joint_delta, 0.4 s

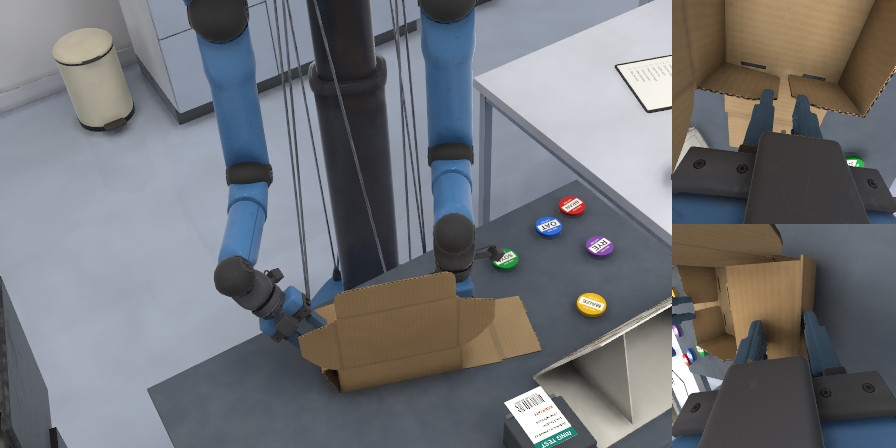R joints -1 3 98 40 -92 -10, 482 -69 88, 12 64 -76, 31 -75 -59, 41. L joints -3 0 110 1 -111 -75, 424 191 81, -1 -1 -100, -98 -19 1, 23. Torso joints 704. Base. Camera 1525 112 1412, -72 -8 -69, -1 99 -11

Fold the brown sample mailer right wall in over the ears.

R386463596316555607499 L500497477498516498503 T499
